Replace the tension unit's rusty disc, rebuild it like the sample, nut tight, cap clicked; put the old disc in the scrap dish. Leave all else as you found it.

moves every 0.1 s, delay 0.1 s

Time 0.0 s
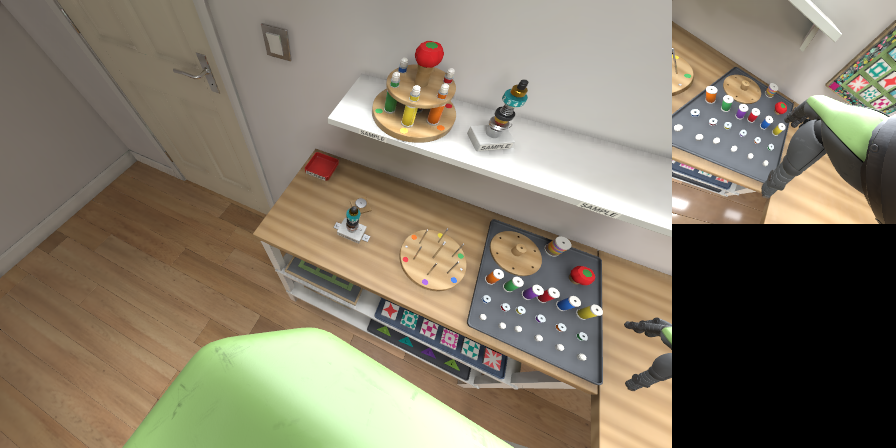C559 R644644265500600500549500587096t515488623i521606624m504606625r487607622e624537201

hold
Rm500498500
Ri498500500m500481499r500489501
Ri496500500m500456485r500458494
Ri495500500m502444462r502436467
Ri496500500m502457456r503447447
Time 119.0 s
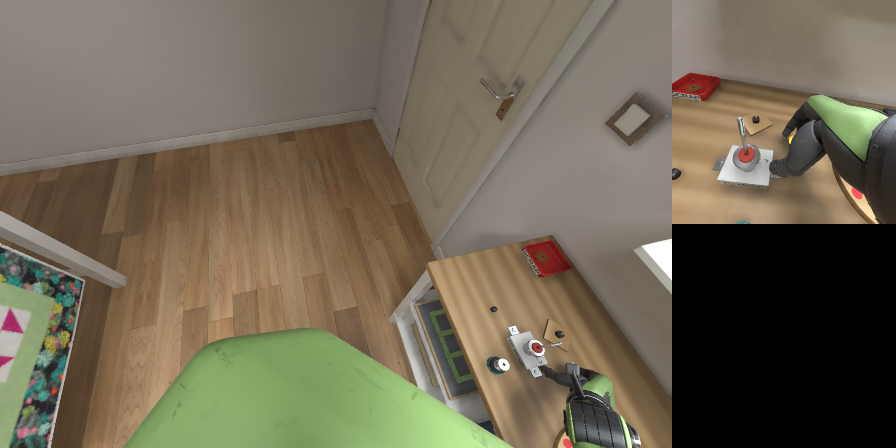C559 R634680258500591540600500500029t515516625i515577626m506543574r490540566e577614176

R521511494498506500500t500504500
R510507498t500504499i500496499
Rt500507499i501492499m500500498r500500498
Rt499500500i500499500m500501500r500500501
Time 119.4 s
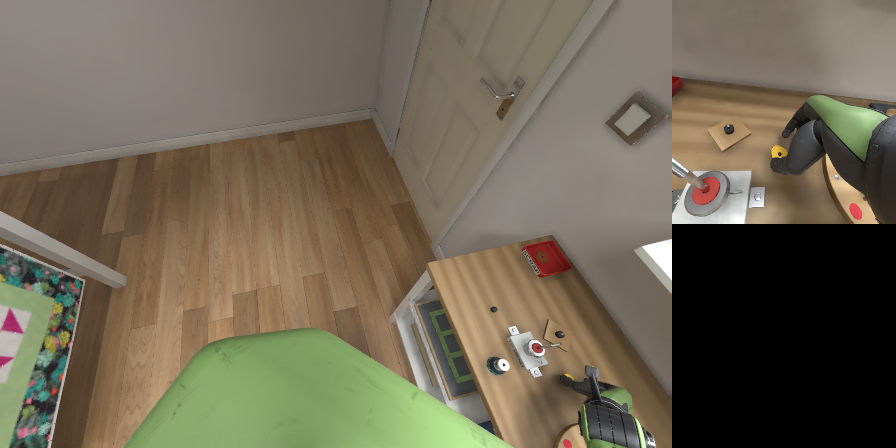C559 R644684254503593538599500490022t515521624i515573625m506543574r490540566e580615179

Ri500502500r500500501
Rt500496501r500500501
hold
R499504500499499500500
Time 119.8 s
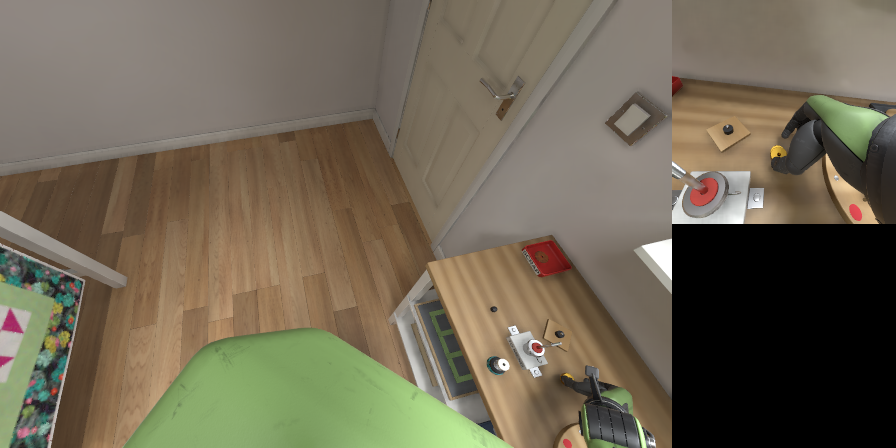C559 R644684254504593538600500490021t515522624i515572625m506544573r490540566e580615179

R498511500499496500500
R498514500500496500500
R499511500500497500500
R499507500
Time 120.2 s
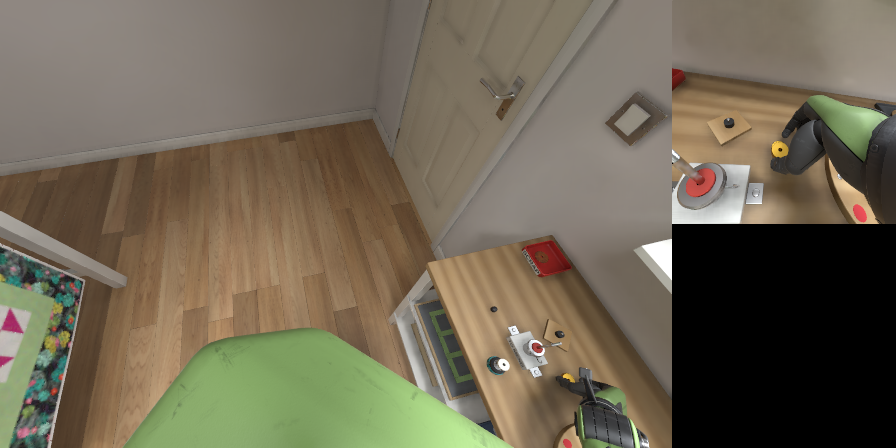C559 R644688254502593537600500494023t515520625i515573625m506544574r490540566e579616181

R500503500
R500501500
hold
Rt500506500i500497501
Rt500507500
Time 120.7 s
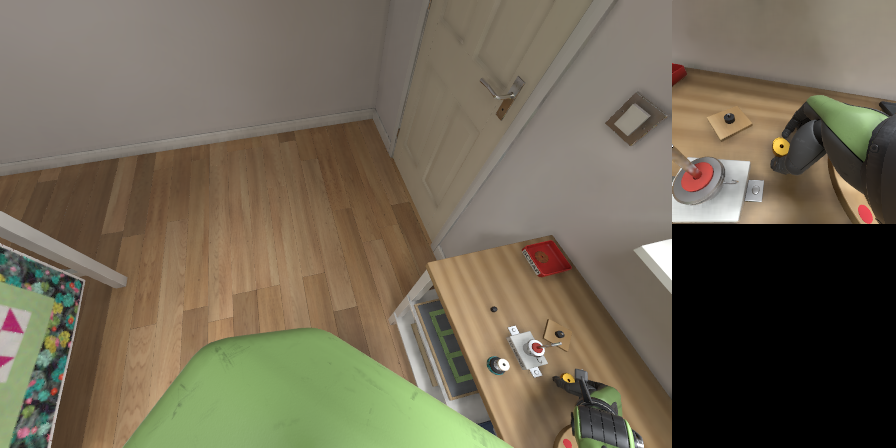C559 R643690254502593537600500495023t515520625i515573625m506544574r490540566e578617182

Ri500496500
Rt500505500i500494500
Rt500505500i500498500
Rt500505500
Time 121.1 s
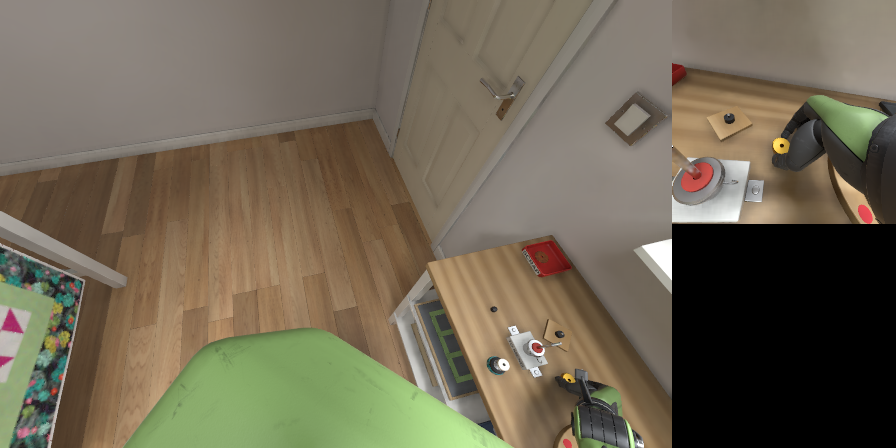C559 R643690254502593537600500495015t515527625i516570626m506544574r490540566e578617182

Rt500502499i500496499
Rt500505498i500490498m500500499r500500498
Rt500509497i501486496m500500497r500500497
R500500500t501511497
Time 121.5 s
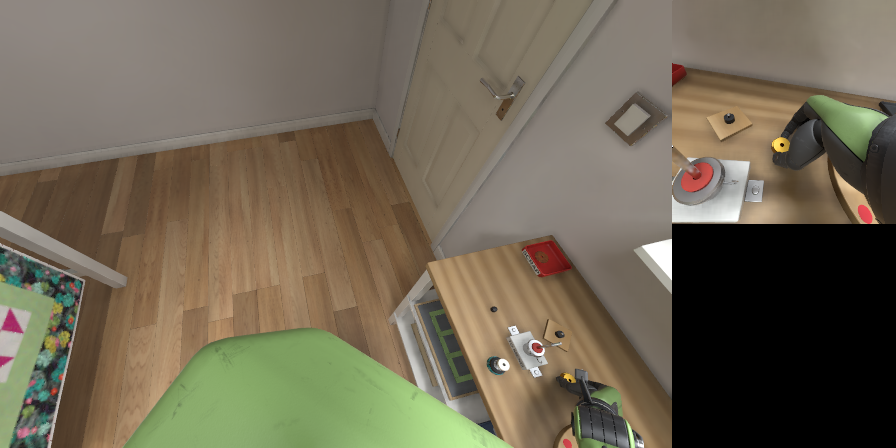C559 R643690254502593537600500495012t515529624i515569626m506544574r490540566e578617182

Rt501512497m500500497r500500497
R500498500m500500497r500500497
R500495500m500500497
R499491500500502500500m500500497r500500497
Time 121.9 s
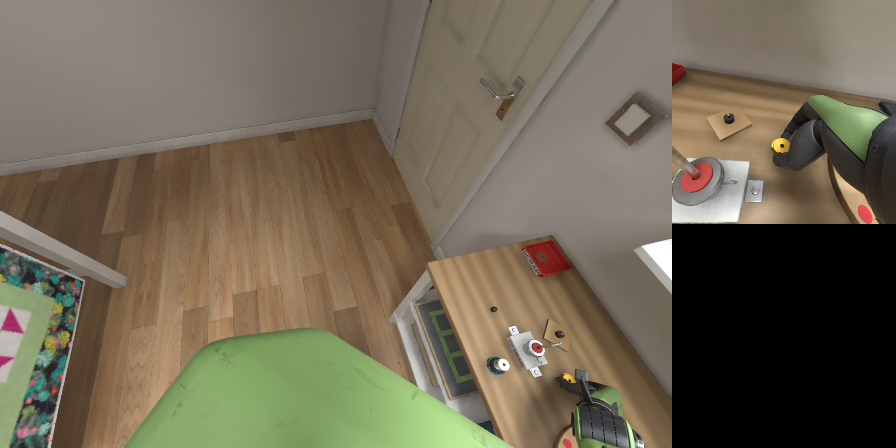C559 R644690254502593537600500495012t515529624i515567625m506544570r490540562e578617181

R498486500500503500500
R493471498500505500500m500500497r500501497
R487457497500506500500
R480453504500506500500m500500497r500501498
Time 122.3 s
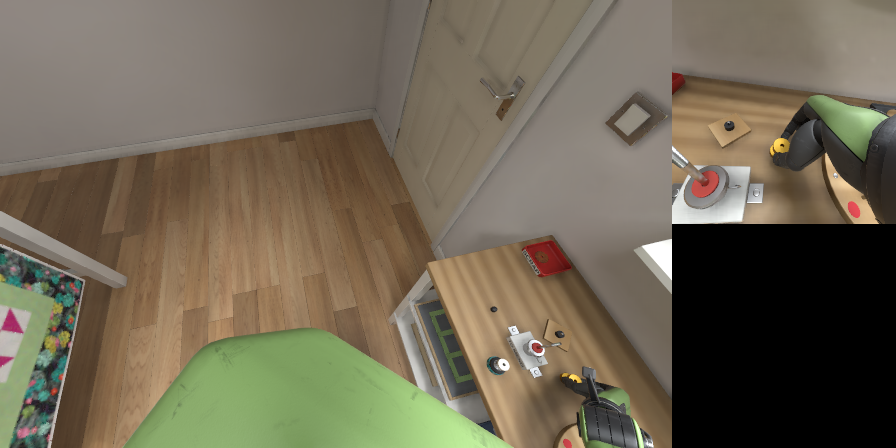C559 R642682254503593537600500491012t515529624i515567625m506544567r490541559e580614177

R476455515500505500500
R474460526500501500500m500501498r500501499
R475466533500496500500
R477475534500493500500
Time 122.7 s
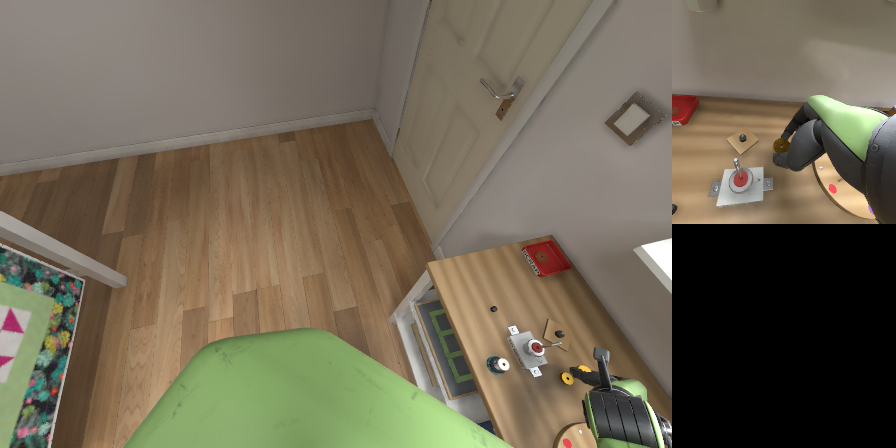C559 R633663259506593537599500484012t515529624i515567625m506544564r490542557e582610175

R482485530500492500500
R490499518500493500500
R496508506500495500500
R499508500
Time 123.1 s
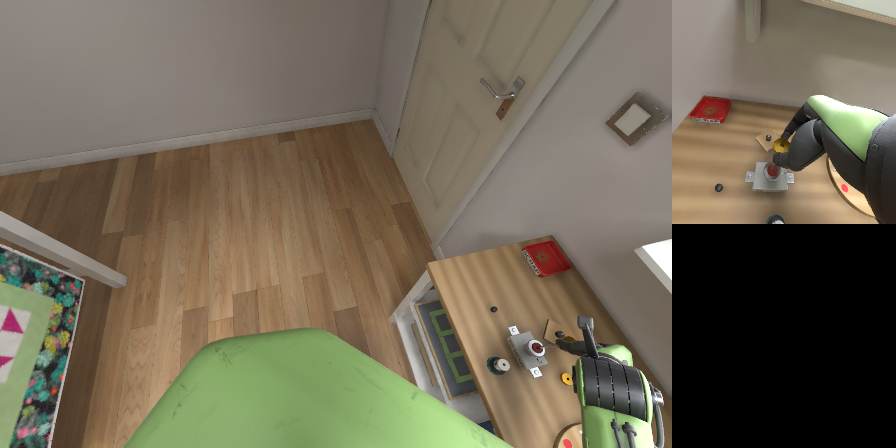C559 R625656271502593537600500495012t515529624i515567625m506545563r490542556e578617182

hold
hold
hold
hold
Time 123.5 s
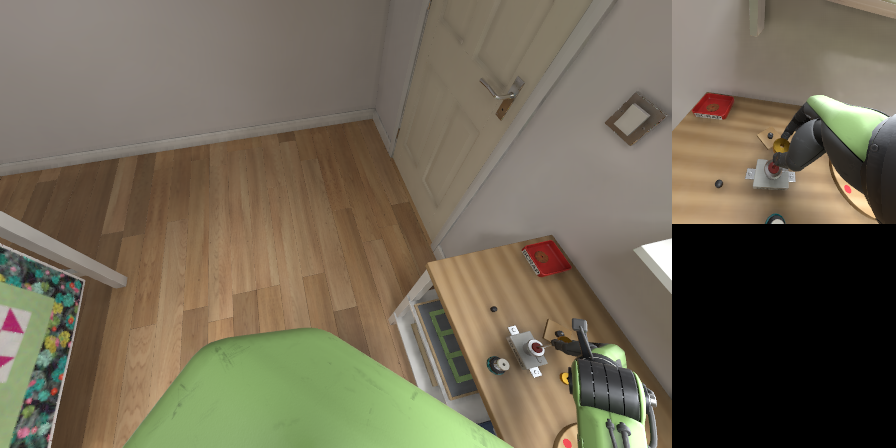C559 R625658271501593537600500497012t515529624i515567625m506545563r490542556e577618182

R500500501
R499500502500499500500
R499501501
R499502501
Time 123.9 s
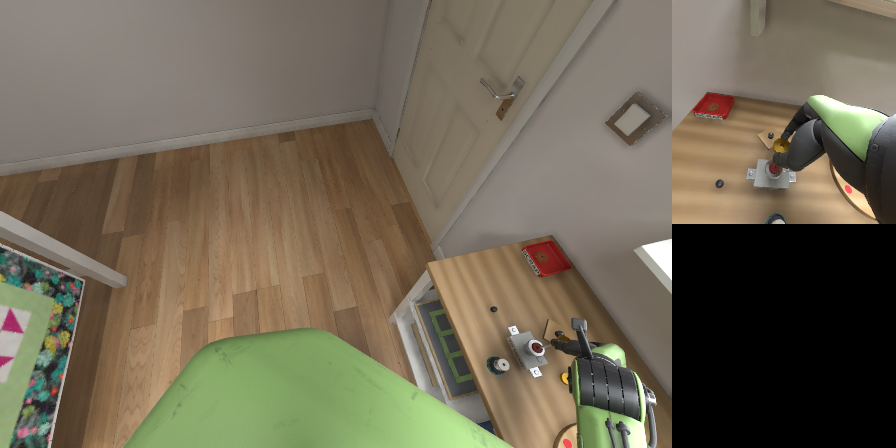C559 R625658271501593537600500498012t515529624i515567625m506545563r490542556e577618182

R500503500500499500500
R500503500
R500504500500499500500
R500506500
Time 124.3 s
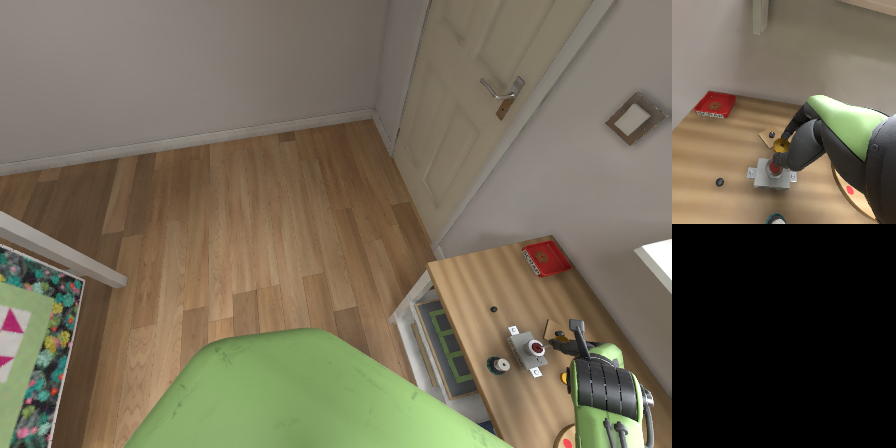C559 R625659271500593537600500499012t515529624i515567625m506545563r490542556e577618182

R500512500500497500500
R500518500500495500500
R500514500
R501506500
